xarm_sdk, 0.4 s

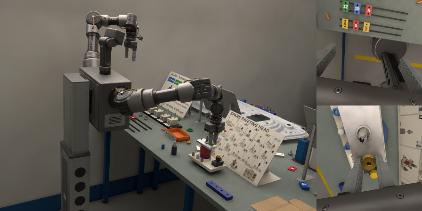R 545 -386 149, 0 0 -100, 99 11 0, 23. L 389 419 462, 0 0 -100, 0 -100 0, 110. Base. Camera -649 -1840 961, 47 82 -32, 88 -47 7
right.set_servo_cartesian([544.5, -386.0, 149.4, -179.9, -0.1, 96.3])
right.set_gripper_position(177)
left.set_servo_cartesian([389.1, 419.4, 461.8, 179.9, -0.1, 0.0])
left.set_gripper_position(850)
base.move(0.0, 0.0, 0.0)

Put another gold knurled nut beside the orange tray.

right.set_servo_cartesian([544.1, -384.5, 185.3, -179.9, -0.1, 96.7])
right.set_gripper_position(139)
left.set_servo_cartesian([389.0, 419.4, 461.8, 179.9, -0.1, 0.0])
